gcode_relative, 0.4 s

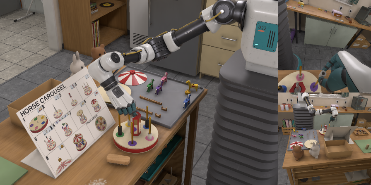R 381 -407 993, -29 14 -95, 42 91 1, 5, tips 15 33 124, 15 61 125, 7 45 63, -10 43 56, -22 42 51. Base. Camera 1393 254 1860, -72 -44 -54, -52 85 0

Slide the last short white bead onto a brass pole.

G91 G1 X0.5 Y-0.2 Z-10.7 A0.0 B0.0 C0.0 S0.0
